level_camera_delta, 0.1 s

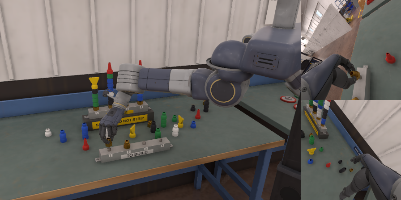R 399 449 1371, 0 100 0, -74 0 67, 96, tips 15 -12 123, 24 105 124, 6 106 125, -10 40 66, -21 39 60. L -163 609 972, 2 99 -12, 55 9 83, 14, tips 15 -31 124, 24 -59 126, 7 -59 126, -10 -42 59, -21 -41 53. Base. Camera 1555, 1 40 92, 100 -2 0

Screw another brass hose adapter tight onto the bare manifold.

R501501501t500500500i500500500m500500500r500500500l500500500 L499506499500500500486t502481494i499507498m499511495r500500499l500499499 B500500500
